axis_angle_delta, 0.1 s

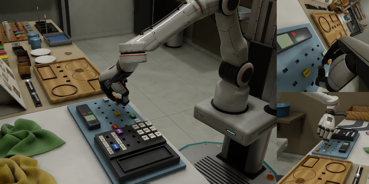R 573 -178 47, -28 -2 -96, 10 -99 -1, 6, tips 25 46 155, 25 84 157, 9 63 89, -14 60 80, -31 59 73. Camera 1193 679 655, -57 -67 -47, -77 64 2

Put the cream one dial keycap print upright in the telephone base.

position: 0.0 -0.1 -0.5; rotation: -0.09 1.00 -0.03 9.5; gripper: 0.0; thumb: 0.1 0.7 -0.3; index: 0.1 -0.6 -0.3; middle: 0.0 0.0 0.0; ring: 0.0 0.0 0.0; little: 0.1 0.0 0.0
